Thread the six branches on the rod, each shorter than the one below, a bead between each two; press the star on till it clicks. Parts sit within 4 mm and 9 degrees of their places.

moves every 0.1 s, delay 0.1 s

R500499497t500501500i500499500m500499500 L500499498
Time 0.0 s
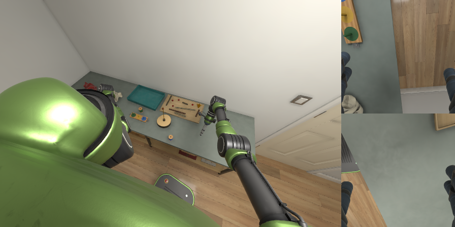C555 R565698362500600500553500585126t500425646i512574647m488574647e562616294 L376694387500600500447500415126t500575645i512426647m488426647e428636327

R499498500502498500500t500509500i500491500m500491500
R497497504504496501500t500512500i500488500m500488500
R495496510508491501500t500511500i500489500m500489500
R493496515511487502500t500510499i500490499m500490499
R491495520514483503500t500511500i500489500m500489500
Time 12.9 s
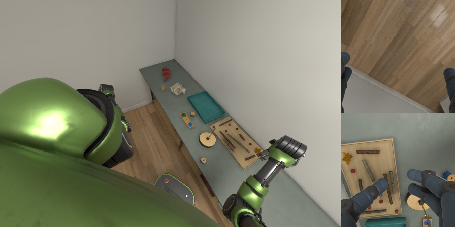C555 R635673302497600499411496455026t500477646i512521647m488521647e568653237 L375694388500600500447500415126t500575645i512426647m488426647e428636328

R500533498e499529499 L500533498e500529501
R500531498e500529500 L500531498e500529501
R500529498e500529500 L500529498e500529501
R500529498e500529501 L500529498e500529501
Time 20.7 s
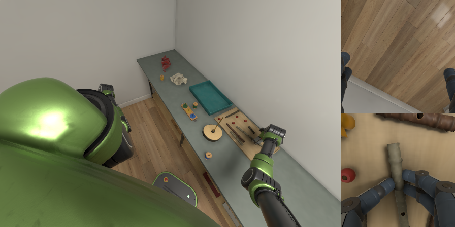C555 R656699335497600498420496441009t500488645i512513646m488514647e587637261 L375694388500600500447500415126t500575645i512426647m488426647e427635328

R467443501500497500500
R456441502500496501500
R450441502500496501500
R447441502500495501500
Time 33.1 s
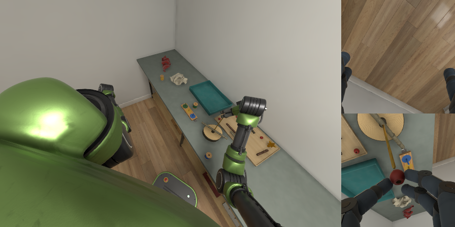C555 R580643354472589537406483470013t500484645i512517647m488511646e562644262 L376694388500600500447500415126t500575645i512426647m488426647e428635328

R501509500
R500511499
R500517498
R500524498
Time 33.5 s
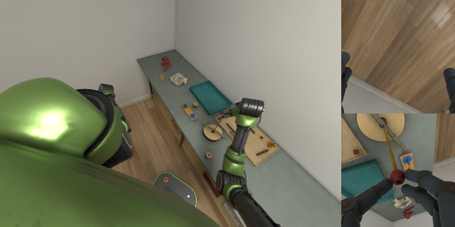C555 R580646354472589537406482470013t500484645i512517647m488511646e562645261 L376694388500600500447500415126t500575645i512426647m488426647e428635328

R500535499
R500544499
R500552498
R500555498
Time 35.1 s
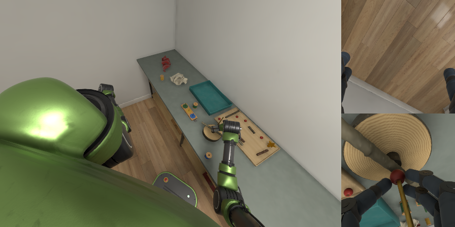C555 R580690354472588537406482470019t500481646i512520647m488514646e558651246 L376694388500600500447500415126t500575645i512426647m488426647e428635328

Rt500496500
R500499499
Rm500503500
hold
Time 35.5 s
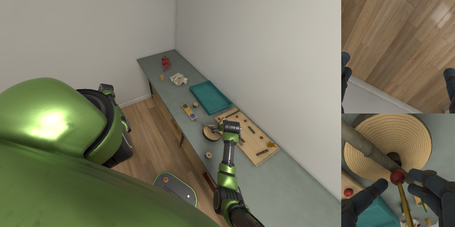C555 R580690354472588537406482470029t500476646i512523647m488522647e558651246 L376694388500600500447500415126t500575645i512426647m488426647e428635328

hold
R500499499
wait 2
R502494491
R505489483
R509484473
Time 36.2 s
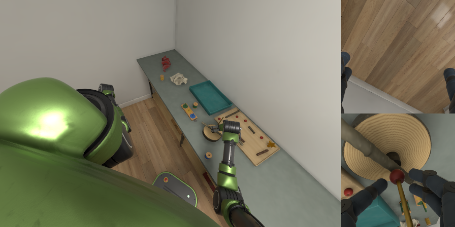C555 R581688352472588537406483471029t500476646i512523647m488522646e557652244 L376694388500600500447500415126t500575645i512426647m488426647e428635328

R514481468499499500500t500501500i500498499
R527481473496497497500t500504499i500496499m500497500
R541484483492494494500t500501500i500499500m500501500
R554491498488491491500t500503499i500497499m500498499
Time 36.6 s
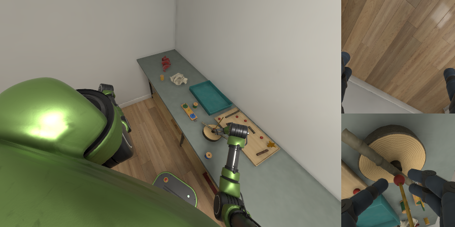C555 R590683345474591532407484468026t500478645i512521647m488522646e558652242 L376694388500600500447500415126t500575645i512426647m488426647e428635328

R561500510485489489500t500499500i500501500m500499500
R565510517484488487500m500499500
R565517519484488486500
R563525518485489486500
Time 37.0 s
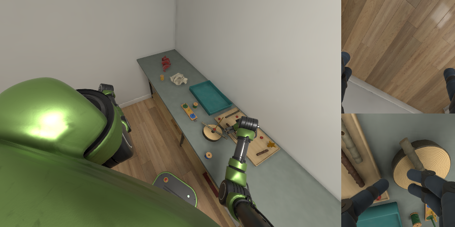C555 R609686349483598514410490459026t500478645i512521646m488521646e566647255 L376694388500600500447500415126t500575645i512426647m488426647e428635328

R558529517487491487500
R549531514489492488500
R538528511492494490500
R526522507494496493500
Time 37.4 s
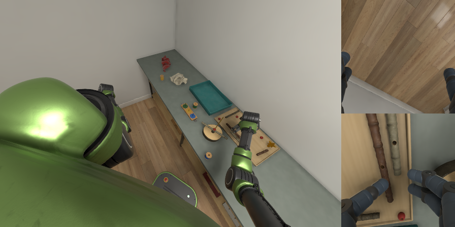C555 R624695353494600500412495452026t500478645i512521646m488521646e573639266 L375694388500600500447500415126t500575645i512426647m488426647e428635327

R516515504
hold
R504504500500499499500
hold
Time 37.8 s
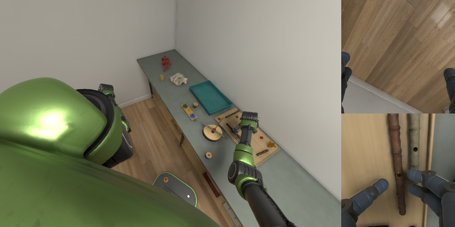C555 R627698354496600498413496451026t500478645i512521646m488521646e575637269 L375694388500600500447500415126t500575645i512426647m488426647e428635328

hold
hold
hold
R500505499
R500510499
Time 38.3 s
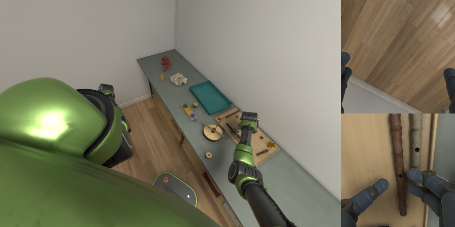C555 R627699354496600498413496451026t500478645i512521646m488521646e575637269 L375694388500600500447500415126t500575645i512426647m488426647e428635328

R500515500
R500516500
R503512501
R505507502
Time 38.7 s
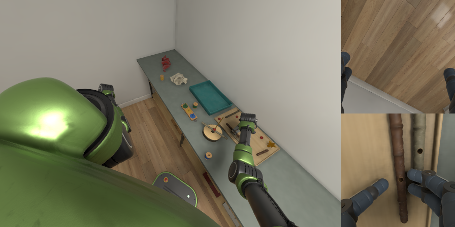C555 R627704355496600498413496450026t500478645i512521646m488521646e576636270 L375694388500600500447500415126t500575645i512426647m488426647e428635328

R508502503
R509500503
R509499504
R509499504
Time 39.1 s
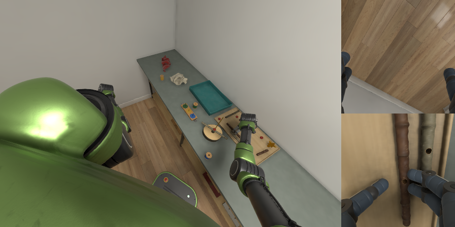C555 R630704356496600498413496451026t500478645i512521646m488521646e577634272 L375694388500600500447500415126t500575645i512426647m488426647e428635328

hold
R504498500
R501494496
R500490491m500501500
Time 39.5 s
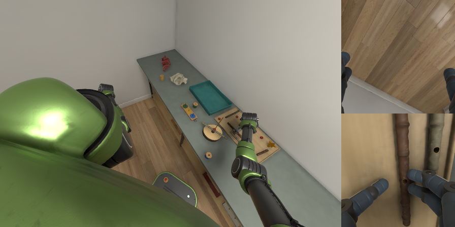C555 R631704357496600498413496451026t500478645i512521646m488521646e578633273 L375694388500600500447500415126t500575645i512426647m488426647e428635327

R503491483t500503499i500498499m500498499
R508493475t500502500i500498500m500499500
R512496470t500504499i500497499m500497499
R513498469t500507498i500494499m500494499
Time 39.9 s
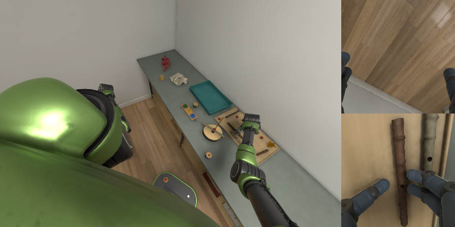C555 R633702351497600498413496451023t500480645i512520646m488520646e578637268 L376694388500600500447500415126t500575645i512426647m488426647e428635327

R511499474t500499501i500500501m500500501
R509499480t500501500i500499500m500499500
Rt500496502i500502501m500503501
R503499493
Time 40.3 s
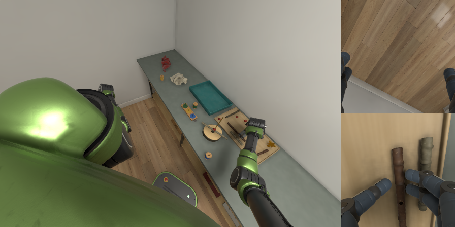C555 R636702345496600498413496450019t500482645i512518646m488518646e577640263 L375694388500600500447500415126t500575645i512426647m488426647e428635328

hold
hold
Ri500501500
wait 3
R499500499500501500500t500498500i500502500m500502500
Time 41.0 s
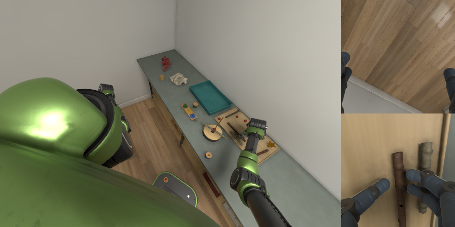C555 R636702344496600498413496451023t500479646i512520646m488520646e577640262 L375694388500600500447500415126t500575645i512426647m488426647e428635328

R499500498
R499503498500502500500
R499507498
R499511498
R500512499t500505500i500496500m500496500
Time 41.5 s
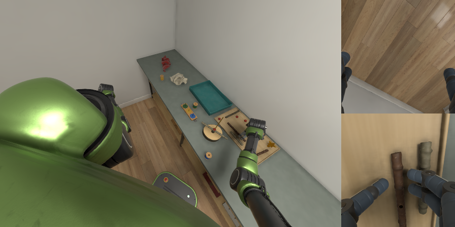C555 R636703344496600498412496452026t500478646i512521647m488521646e577640262 L375694388500600500447500415126t500575645i512426647m488426647e428635328

R501510499t500506500i500495500
R501507499m500496500
Rt500506500i500495500m500496500
Rt500506500i500495500m500496500
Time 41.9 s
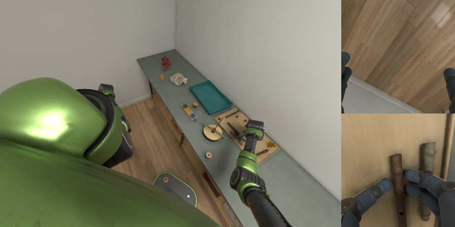C555 R636706344497600498412496452016t500484646i512516647m488517646e577640263 L375694388500600500447500415126t500575645i512426647m488426647e428635328

Ri500495500m500496500
Rt500501500i500499500m500496500
Rt500504498i500497499m500498499
Rt500510495i500493497m500494497
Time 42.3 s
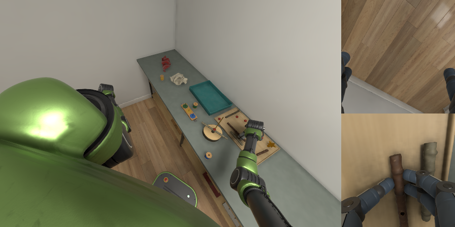C555 R636706344497600498412496452011t500486646i512514647m488515647e577640263 L376694388500600500447500415126t500575645i512426647m488426647e428635328

Rt500516493i500489496m500490496
Rt500516493i500487495m500488496
hold
hold
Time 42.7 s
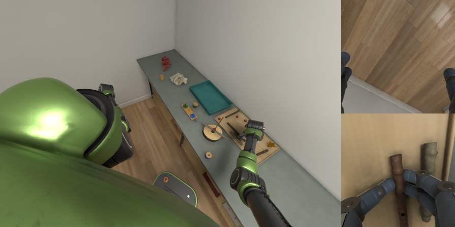C555 R636706344496600498412496452009t500488645i512514647m488514646e577640263 L375694388500600500447500415126t500575645i512426647m488426647e428635328

R499490498
R498478498500499500500
R494460499500498500500
R487447498500497500500
R478438497500495500500
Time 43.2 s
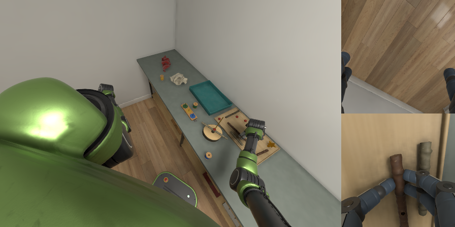C555 R635699344497600498413496451009t500488645i512514647m488514646e576641262 L375694388500600500447500415126t500575645i512426647m488426647e427635328

R470434496500493501500
R465432496500492501500
R463432496500491502500
R463431496500491502500
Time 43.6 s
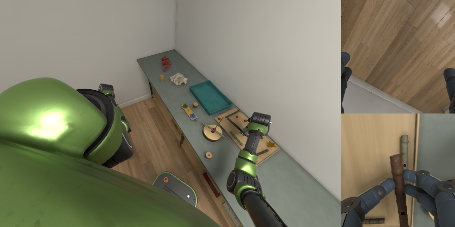C555 R626679343497600498416496446009t500488645i512514647m488514646e573643260 L375694388500600500447500415126t500575645i512426647m488426647e428635328

R462431496499490502500
R461432496499490502500
R458434496499490501500
R452441495499490501500
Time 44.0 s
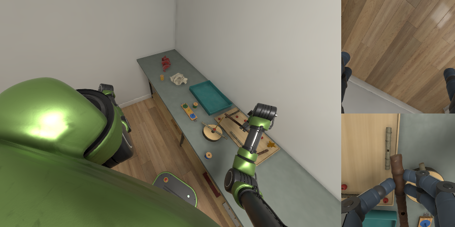C555 R613656342496600497423495436009t500488645i512514647m488514646e571642263 L376694388500600500447500415126t500575645i512426647m488426647e428635328

R444450495499490502500
R441464494499491502500
R443478495499492502500
R455489495500494501500t500514494m500488495
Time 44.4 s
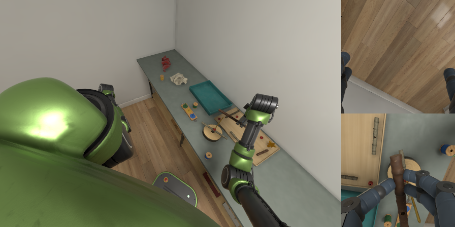C555 R596643341495600496430494429009t500488645i512514647m488514646e566641266 L376694388500600500447500415126t500575645i512426647m488426647e428635328

R468496496500496501500
hold
R492500498
hold
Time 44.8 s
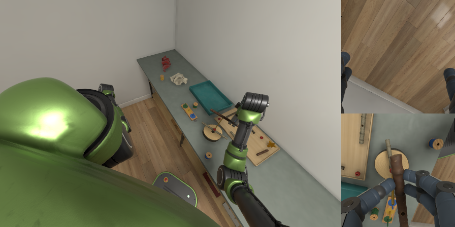C555 R588642340494600496432493427009t500488645i512514647m488514646e563642266 L376694388500600500447500415126t500575645i512426647m488426647e428635328

hold
hold
hold
R504500503
R508501508
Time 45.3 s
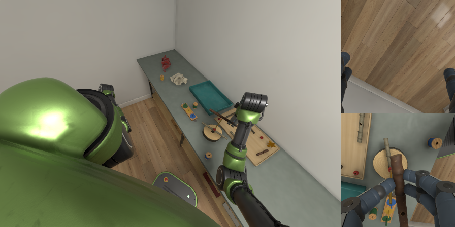C555 R588643341494600496432493427009t500488645i512514647m488514646e563642266 L376694388500600500447500415126t500575645i512426647m488426647e428635328

R510503510
R509504510
R506505506
R504506502
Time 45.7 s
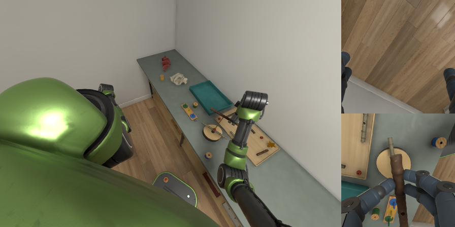C555 R590644344494600496432493427009t500488645i512514647m488514646e564641268 L376694388500600500447500415126t500575645i512426647m488426647e428635327

R502508500
R501511499
R500519499
R500528498
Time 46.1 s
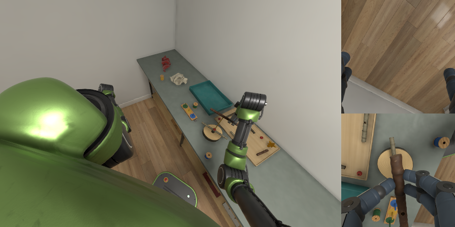C555 R591647344494600496432493427009t500488645i512514647m488514646e564642266 L376694388500600500447500415126t500575645i512426647m488426647e428635328

R500540498
R500550498
R500557498
R500561498
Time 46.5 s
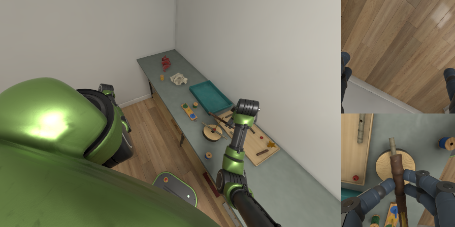C555 R591661344494600496432493427009t500488645i512514647m488514646e562645260 L376694388500600500447500415126t500575645i512426647m488426647e428635328

R500561498t500513495i500487494m500487494
R500559499
R500550499
R500539498t500511496i500490496m500491496
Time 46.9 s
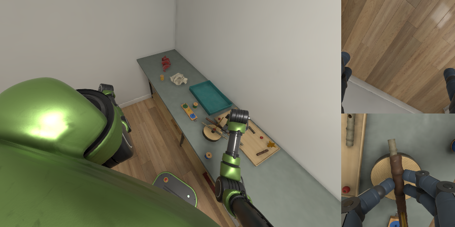C555 R590679344494600495432493427009t500487645i512513646m488513646e560648254 L376694388500600500447500415126t500575645i512426647m488426647e428635328

R500525498t500504498i500497499m500497499
R500514498t500500499i500501500m500501500
R500507499t500498499i500503500m500502500
Rt500497500i500504500m500503500
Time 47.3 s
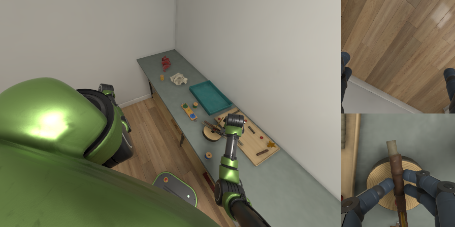C555 R590686344494600496432493427012t500486645i512515646m488515646e560649252 L376694388500600500447500415126t500575645i512426647m488426647e428635328

Rt500496500i500504500m500504500
Rt500493500i500505500m500506500
R501499498t500494500m500504500
hold
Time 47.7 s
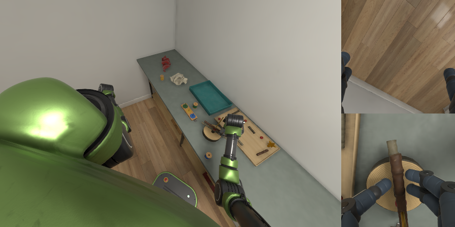C555 R590686344494600496432493427024t500479645i512520646m488520646e560649252 L376694388500600500447500415126t500575645i512426647m488426647e428635328

R501498498
R504490499500502500500
R508482502500505501500
R511479510502510502500
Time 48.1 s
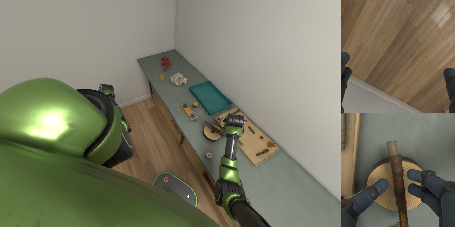C555 R591684344494600496431493428026t500478645i512521646m488521646e560649253 L376694388500600500447500415126t500575645i512426647m488426647e428635328

R513482519503516503500
R513488527503520504500
R512493531504523504500
R512497532504523504500
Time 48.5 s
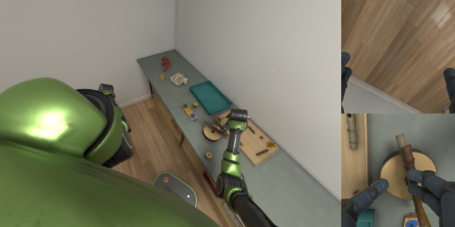C555 R595680352490599500419492441026t500478645i512521646m488521646e563645261 L376694388500600500447500415126t500575645i512426647m488426647e428635328

R511499532505524503500
R510500531505524503500
R509501528505524503500
R508501524505522502500
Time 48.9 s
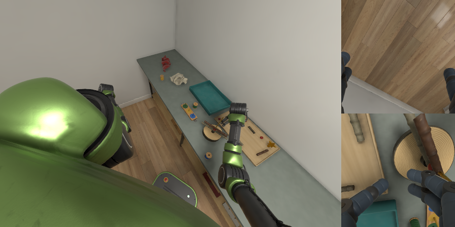C555 R598680363487599509406491466026t500478645i512521646m488521646e565640269 L376694388500600500447500415126t500575645i512426647m488426647e428635328

R506502520504519502500
R505501515504515501500
R503501510503511501500
hold
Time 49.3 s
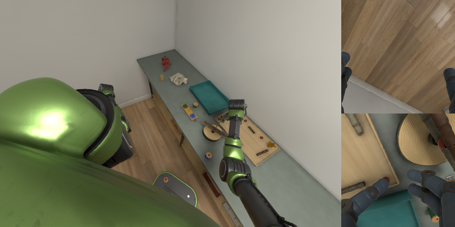C555 R600681368488598515402490481026t500478645i512521646m488521646e566636273 L376694388500600500447500415126t500575645i512426647m488426647e428635327

hold
hold
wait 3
R501499498
B501501500
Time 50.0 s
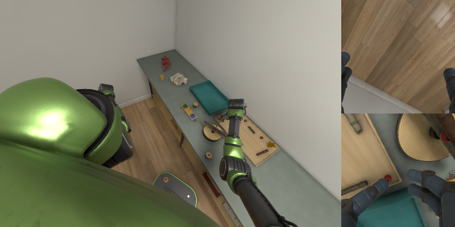C555 R600681368488598515402490483026t500478645i512521646m488521646e566636274 L376694388500600500447500415126t500575645i512426647m488426647e428636327

R502499497
R502499496 B501502500
R502499496 B501503500
R502499494 B502504500
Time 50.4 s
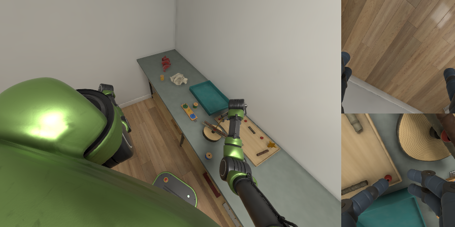C555 R600681368488598515402490483026t500478645i512521646m488521646e566636274 L375694388500600500447500415126t500575645i512426647m488426647e428635328

R502499494 B502504500
R503500494 B502504500
R504499493 B502505500
R505499492 B503505500
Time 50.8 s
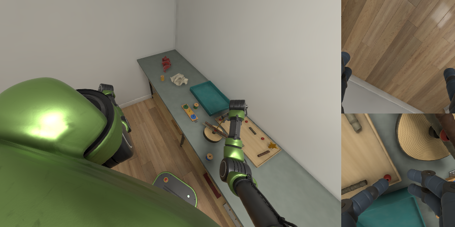C555 R601681366488598515402490483026t500478645i512521646m488521646e566637272 L376694388500600500447500415126t500575645i512426647m488426647e428635327

R505499491 B503506500
R505500490 B504506500
R505500490 B504507500
R506499490 B504507500
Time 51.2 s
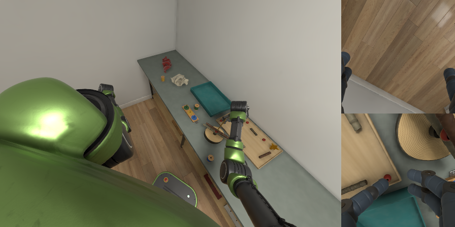C555 R603681364488598515402490483026t500478645i512521646m488521646e567638270 L376694388500600500447500415126t500575645i512426647m488426647e428635327

R506499489 B504507500
R506499488 B504508500
R507499487 B504509500
R507500487 B505509500
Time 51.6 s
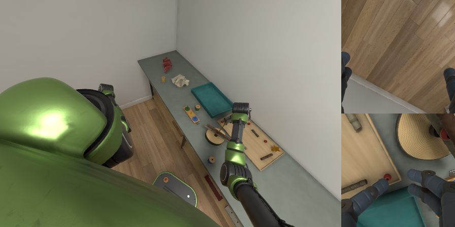C555 R604681360488598515402490483026t500478645i512521646m488521646e567640268 L375694388500600500447500415126t500575645i512426647m488426647e428635327

R507499486 B505509500
R508500486 B505510500
R509500485 B505510500
R508499485 B506511500
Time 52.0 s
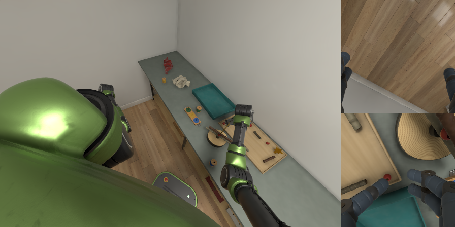C555 R607681356488598515402490483026t500478645i512521646m488521646e568641265 L376694388500600500447500415126t500575645i512426647m488426647e428635327

R509499484 B506511500
R509499484 B506512500
R509500483 B506512500
R510499482 B507512500
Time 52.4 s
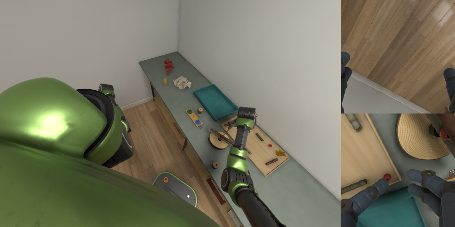C555 R609681352488598515402490483026t500478645i512521646m488521646e568643262 L376694388500600500447500415126t500575645i512426647m488426647e428635327

R510499482 B507512500
R511500482 B507513500
R511500481 B507513500
R510499481 B507513500
